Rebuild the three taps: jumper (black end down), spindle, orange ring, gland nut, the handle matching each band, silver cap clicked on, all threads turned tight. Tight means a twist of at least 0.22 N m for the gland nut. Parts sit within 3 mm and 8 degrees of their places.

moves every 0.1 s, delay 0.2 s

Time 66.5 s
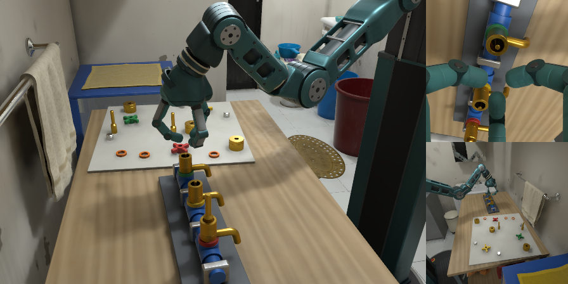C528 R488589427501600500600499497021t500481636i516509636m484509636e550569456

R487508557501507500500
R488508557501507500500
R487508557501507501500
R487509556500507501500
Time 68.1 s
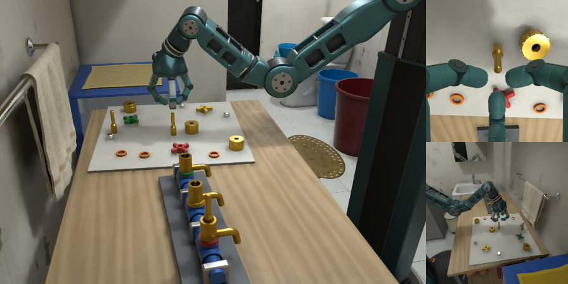C528 R472600500500600500594500466021t500481636i516509636m484509636e544577495

R500511500
R501521500500499501500t500503500i498499500m502499500
R501525500t500505500i496498500m504497500
R500520500
R500512500t500504500i496497500m504497500
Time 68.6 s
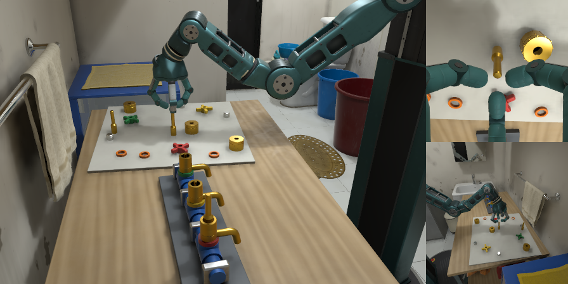C528 R472604500500600500594500466021t500481636i516509636m484509637e546579495

Rt500504500i496497500m504497500
Rt500504500i496497500m504497500
Rt500504500i495497500m505497500
Rt500501499i497498498m503498498
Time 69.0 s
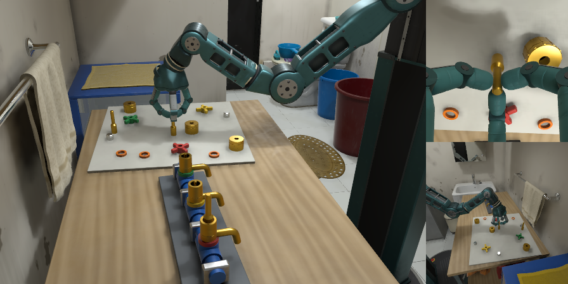C528 R472609500500600500594500467010t500487636i511507637m489506637e548581495

Rt500504496i493496493m507496493
R500500500t500508493i488493489m512493489
R500493500i488493489m512493489
R500485498
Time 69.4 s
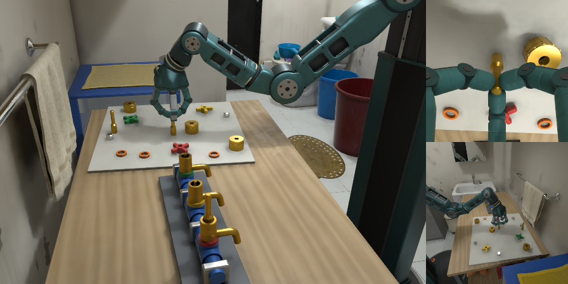C528 R472609500500600500594500467005t500489635i509505636m491505636e548581495

R501474492
R504467483i488493491
R507467469
R509471456
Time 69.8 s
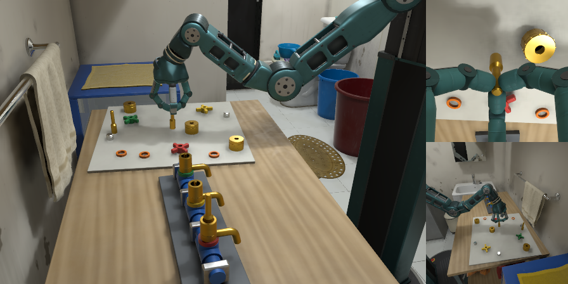C528 R472602498499600500594501467005t500489635i509505636m491505636e546579494

R511479447
R512484445
R512488445
R512488445
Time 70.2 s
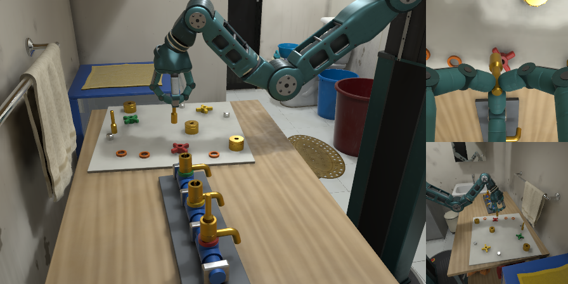C528 R477591477499600500594501467005t500489635i509505636m491505636e544575482

R512489444
R512489444
R512488444
R512488444
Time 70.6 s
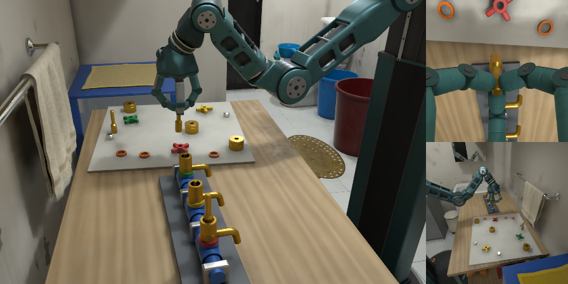C528 R482586454499600500594501467005t500489635i509505636m491505636e545571468

R512488444
R512488445
R512488445
R512489445
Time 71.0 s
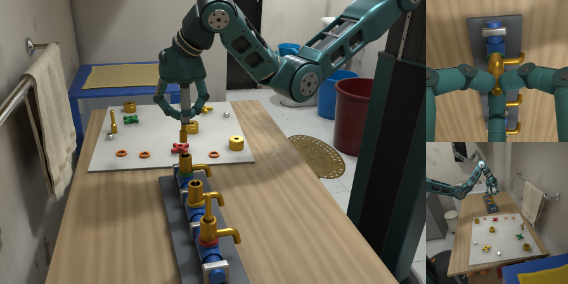C528 R486582434500600500594500467005t500489635i509505636m491505636e547566458

R512492445
R511496448
R508505461
R505512476
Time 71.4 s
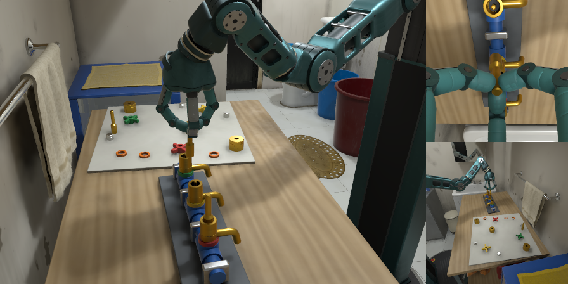C528 R492578409500600500594500467005t500489635i509505636m491505636e551552442

R502510490
R501503497
R500500500
hold
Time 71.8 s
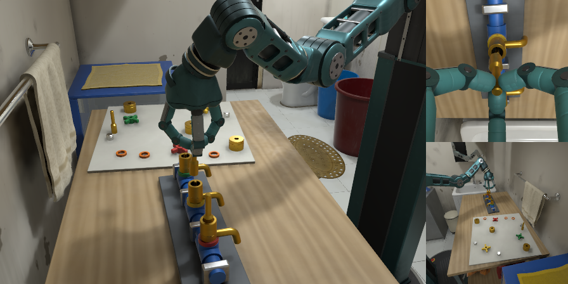C528 R493581402500600500594500466005t500489635i509505636m491505636e552550439

hold
R500502500500499498500
R501505500499499497500
R501507501499500498500
R501507501
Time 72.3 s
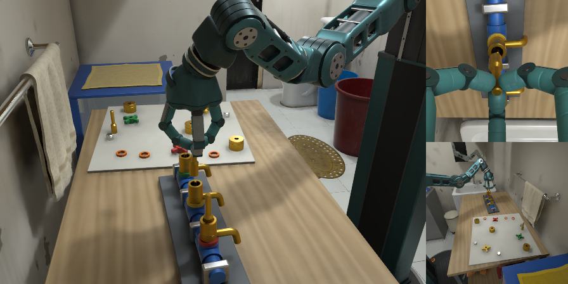C528 R493582402501600500594499467005t500489635i509505636m491505636e552550439

R500507500
R500507499
R500507500
R500506500
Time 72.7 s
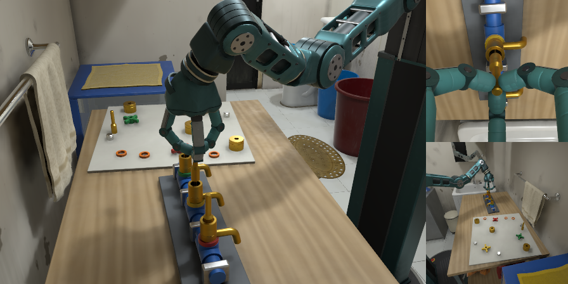C528 R493585402502600499594498467005t500489635i509505636m491505636e552552440

R500504500
hold
hold
hold
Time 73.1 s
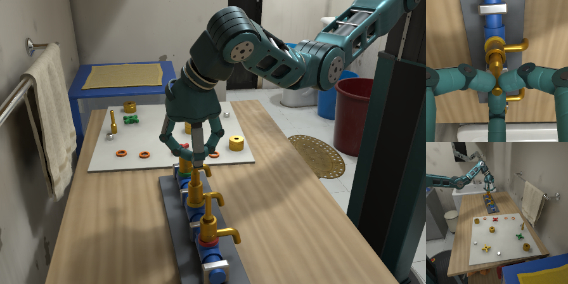C528 R493587402502600499594498467005t500489635i509505636m491505636e553553440

R500504501
R500508501
R500511500
R500510500
hold
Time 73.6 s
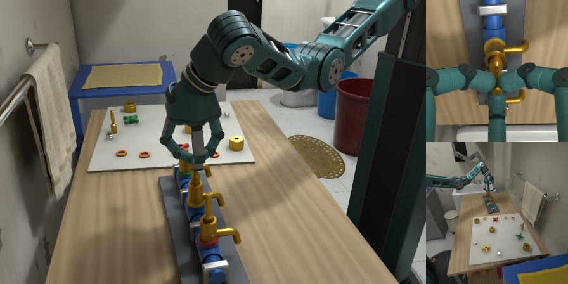C528 R493590402502600499594498467005t500489635i509505636m491505636e553554440

R500502500
hold
hold
Rt500504498i494496495m506496495
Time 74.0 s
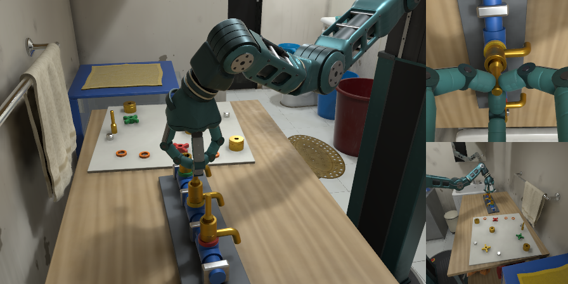C528 R493592402502600499594498467005t500489635i509505636m491505636e553555440

Rt500500501i499500500m501500500
R500500500t500499500i501500500m499500500
Rt500498500i501501500m499501500
Rt500498499i502501499m498501499
Rt500497500i502501500m498501500
Rt500495500i505503500m495503500
R500499500t500497501i503502501m497502501
R500493500t500496501i504502500m496502500
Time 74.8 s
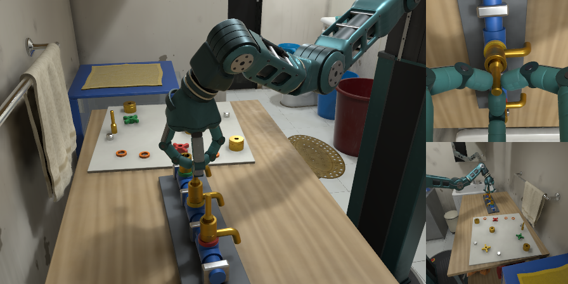C528 R493592402502600499594498467013t500485635i513507636m487507636e553555440

R500486501
R498480504i502501500m498501500
R494478509500500501500
R485485522500500503500
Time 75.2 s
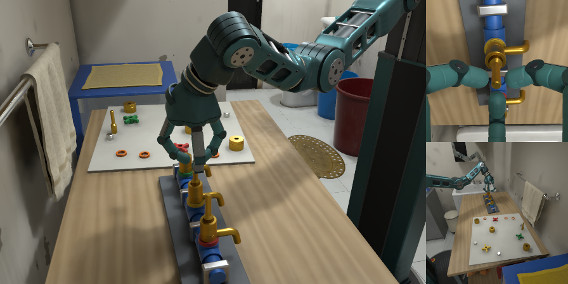C528 R493587403502600499594498467021t500481636i516509636m484509636e552553440

R478496536501500504500
R472505545501500505500
R470507547500500506500
R470509547500501506500
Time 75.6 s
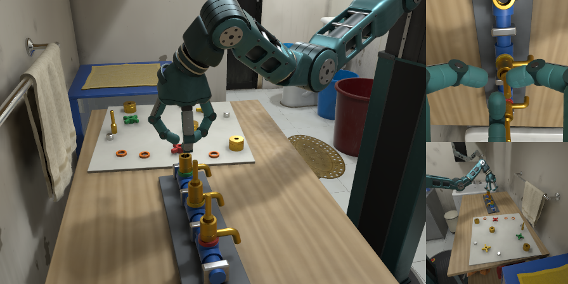C528 R486583413498600500594502467022t500481636i517510636m484510636e550555444

R471509547501501506500
R470508547501500506500
R470508546500500506500
R470508546500500506500
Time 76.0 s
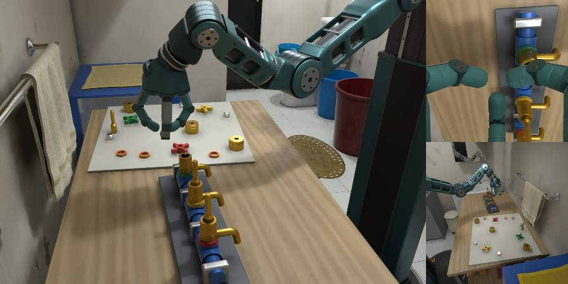C528 R474587432490599500594510466022t500481636i517510636m484510636e546562455

R470509547501500506500
R470508547501500506500
R471508547500501506500
R471508547500501506500
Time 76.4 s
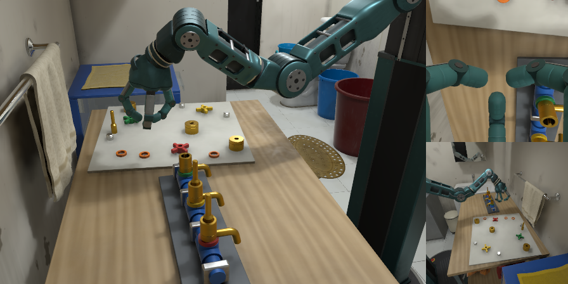C528 R461590451482598501593518467022t500481636i517510636m484510636e543566466

R470509547500500507500
R470509546500500507500
R470509547501500506500
R470507547501500506500
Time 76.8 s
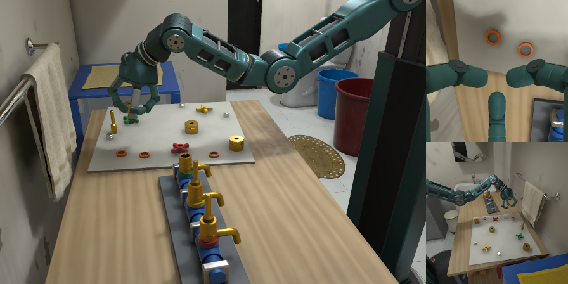C528 R449594471473596501591525466022t500481636i517510636m484510636e540568477

R471508547500500507500
R471508546500501507500
R472507543500501506500
R477506535500500505500
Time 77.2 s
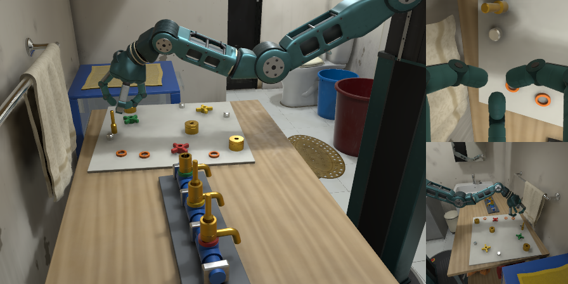C528 R435598492464593502588534466022t500481636i517510636m484510636e535564490

R484504525500500504500
R492502513
hold
hold
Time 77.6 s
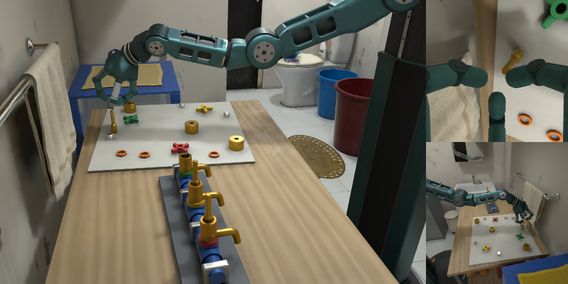C528 R427599504460592501586538466022t500481636i517510636m484510636e532557496

hold
R500511497
R500521496501500500500t500503500i498499500m502499500
R500525497t500506500i496498500m504498500
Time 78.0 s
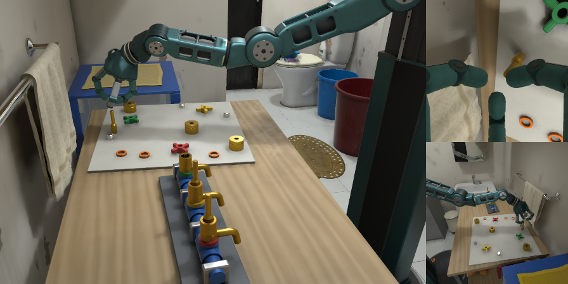C528 R427600504459591502586539466022t500481636i517510636m484510636e532557496

R500520499
R500512500t500505500i496498500m504498500
Rt500504500i496498500m504498500
Rt500504500i496498500m504498500
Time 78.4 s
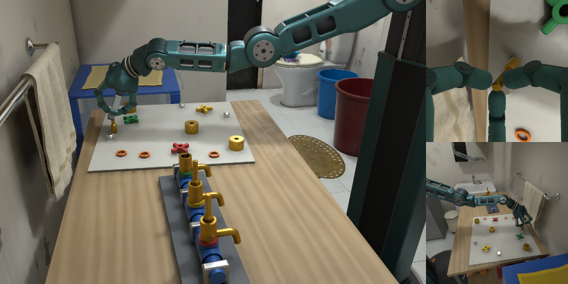C528 R427609503460592502586539466012t500487636i513508636m487507636e532557496

Rt500504500i498499500m504497500
Rt500502497i495497496m504497496
Rt500506494i490494492m509495492
R500499500
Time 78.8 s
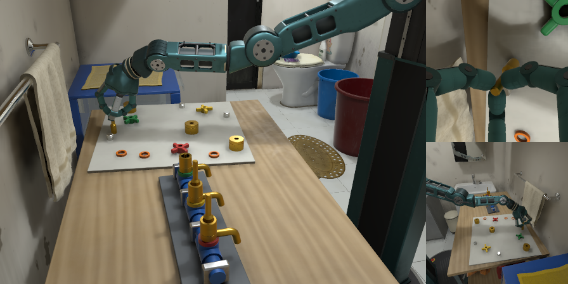C528 R427609503460591502586539466008t500489637i512507637m489506637e531557496

R501492499t500504497
R504484496i492495494
R513479484500500498500
R522478472500500496500i491495493m509495493
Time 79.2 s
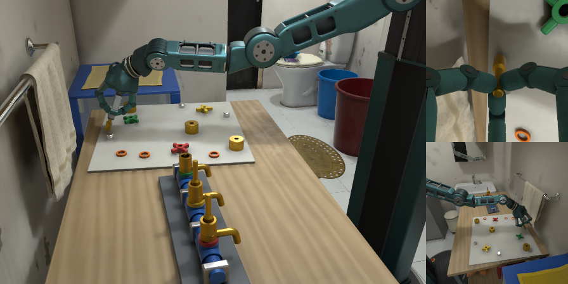C528 R427607503460591502586539466006t500491634i510506636m490506636e532557496

R529481462500500495500t500504498i490494492m510494493
R533485458500500494500t500505497i489494491m511494491
R534487456500500493500t500506497i488493490m512494491
R534486456500500493500
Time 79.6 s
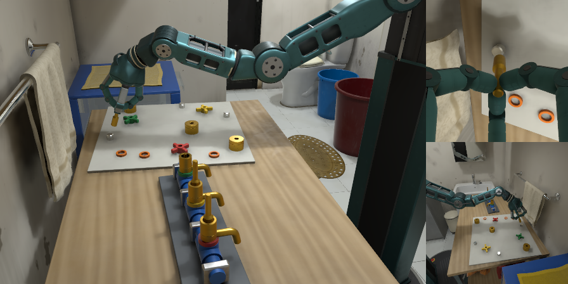C528 R439599489465594502588534466005t500491634i510506636m490506636e538568488

R534486456499500493500t500505497m512494490
R535487456499499493500
R534487456500499493500
R534487456500500493500
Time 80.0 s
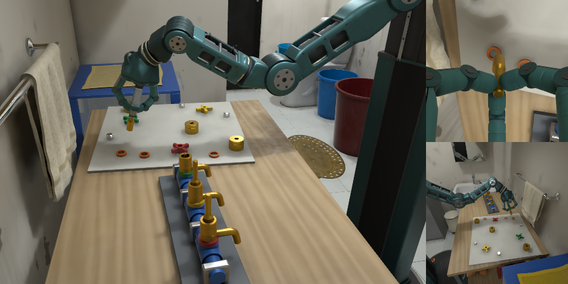C528 R453593471473596501591525466005t500491635i510506636m490506636e542571479

R534486456500500493500
R534486455500500493500
R534486456500500493500
R534487457500500493500
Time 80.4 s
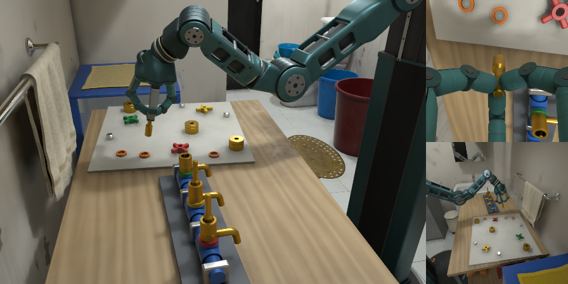C528 R465588455481598501592518466005t500491635i510506636m490506636e544571471

R533487457499500494500
R531488459500500494500
R526489467500499495500
R519493477500499496500
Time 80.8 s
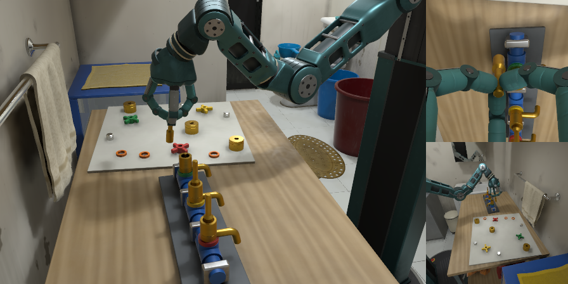C528 R481583435490600501594509466005t500491635i510506636m490506636e548566457

R509496488
Rt500504498i487494489m512494490
hold
hold
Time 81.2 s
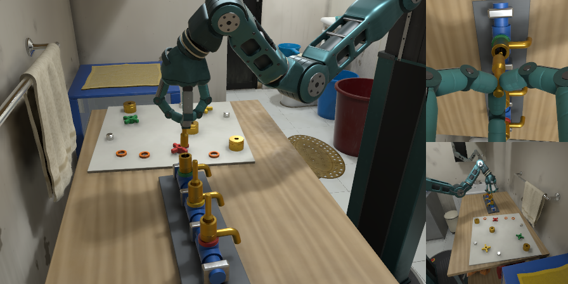C528 R486581429494600501594506467005t500491635i510506636m490506636e549564453

hold
R500503500499500497500
R500506501498500495500i487494489m513494490
R499508501
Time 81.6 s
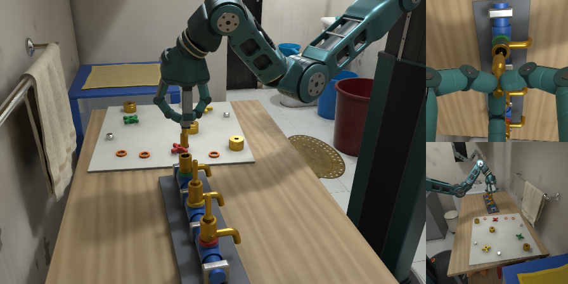C528 R486581429495600500594505467005t500491635i510506636m490506636e549564453

R499508501
R500509500i487494488m513494489
R501508500i487494489m513494489
R501508500t500504498i487494489m513494489
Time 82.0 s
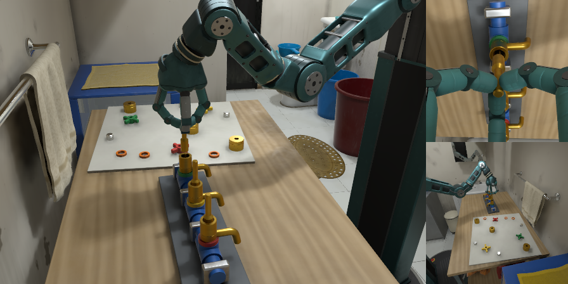C528 R486585429498600499594501467005t500491635i510506636m490506636e548565454

R500507500i487494489m513494489
R500505500i487494489m513494489
Ri487494489m513494490
Ri487494489m513494490
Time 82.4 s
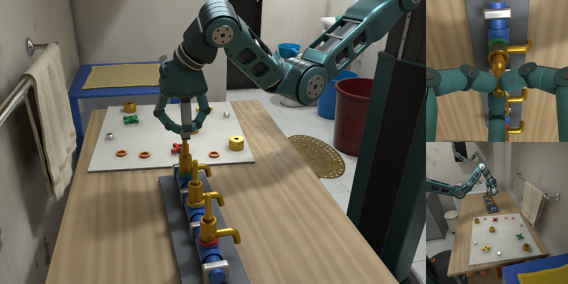C528 R486588429498600499594501467005t500491635i510506636m490506636e549566455

Ri487494489m513494490
R500500500i487494489m513494490
R500504500i487494488m513494489
R500508500t500504499i487494489m513494489
R500511500500500499500i487494489m513494489
R500510500i487494488m513494489
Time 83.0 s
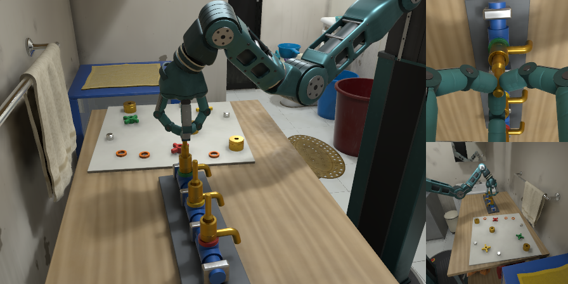C528 R486588429498600499594501467005t500491635i510506636m490506636e549567455

R500506500t500504498i487494489m513494489
R500502500i487494489m513494489
Ri487494489m513494490
Ri487494489m513494490
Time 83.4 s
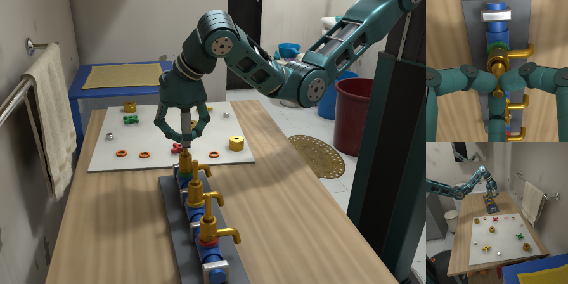C528 R486592429499600499594500467005t500491635i510506636m490506635e550568455

Rt500503498i490496492m510496492
Rt500501500i496498498m504498498
R500500500t500499500i501500500m499500500
Rt500499500
Rt500498500i502501500m498501500
Rt500497500i502501500m498501500
Rt500494500i504503500m496502500
hold
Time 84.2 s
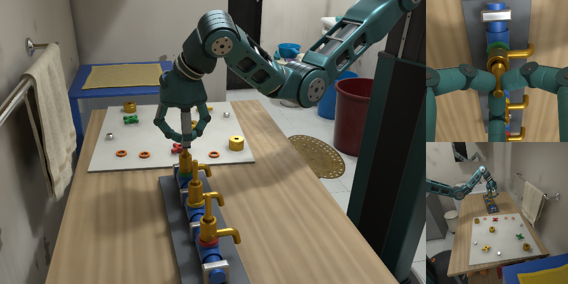C528 R486592429499600499594500467009t500489636i512507636m488507636e550568455

R500499500i502501500m498501500
R500493500500502500500t500493501i505503501m495503501
R500486501500504501500t500493501i505503501m494503501
R501480504499506502500i505503500
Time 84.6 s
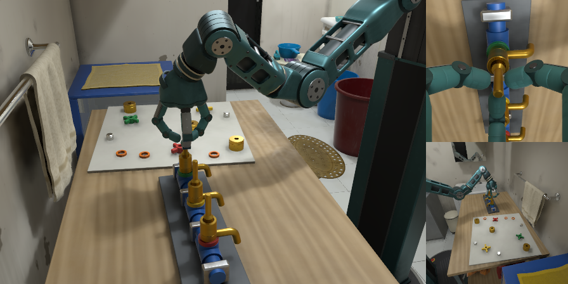C528 R486592429499600499594500467018t500483636i515509636m485509636e550568455

R504480509497507504500t500499500i501501500m499501500
R509487522496509507500t500495500i505503500m495503500
R514498534495510510500
R516506540495511508500
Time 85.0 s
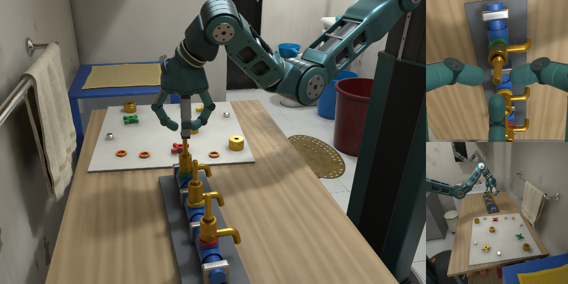C528 R486585430496600497592503460030t500477637i520512636m480511637e549567455

R517510541497511505500
R517513544499512501500
R518518546500514499500
R517525545501515495500
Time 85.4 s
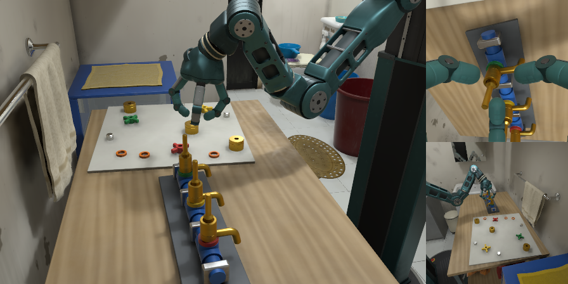C528 R493587447483598492583510445039t500472637i524514637m476514637e556582466

R515534540502514492500
R511542531502514490500
R507546521502514490500
R503540511502512491500
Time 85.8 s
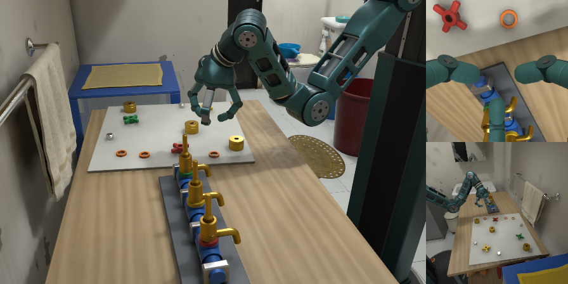C528 R500598465489599496570505429040t500472637i524514637m476514637e562589475

R501529504502509494500
R500515501501505497500
R501505500
R500500500
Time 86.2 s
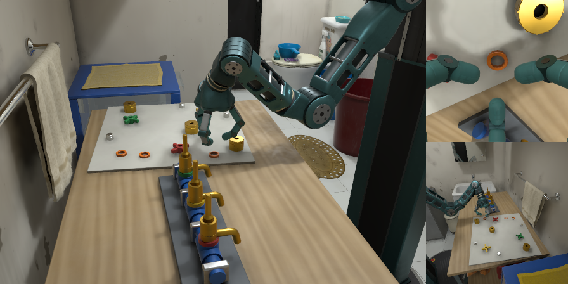C528 R502612469499600499559500420040t500472637i524514637m476514637e563591477

hold
R500502499
R500511499501500500500
R500520499t500504500i497498500m503498500
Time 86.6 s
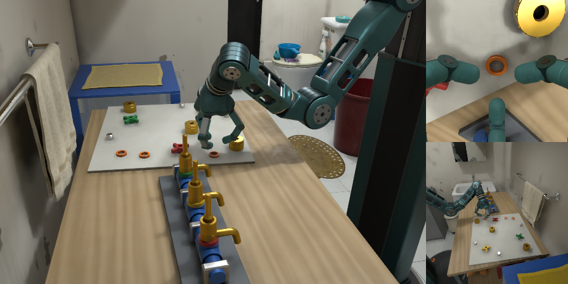C528 R502613469500600499558499419040t500472637i524514637m476514637e563591477

R500523500t500506500i495497500m505497500
R500520500
R500511500t500504500i495497500m505497500
R500504500i495497500m505497500
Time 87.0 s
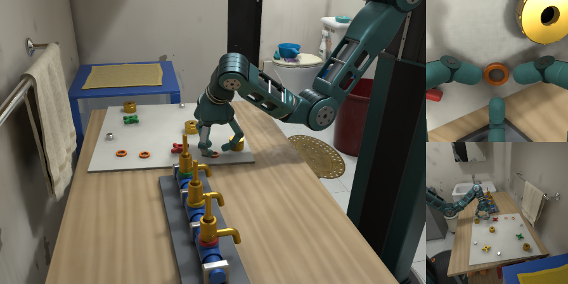C528 R502620469500600500558500419034t500475637i522513637m478513637e566593477

Rt500502500i495497500m505497500
Rt500499499i499499499m501499499
Rt500501498i496498497m504498497
Rt500504497i493496495m507496495
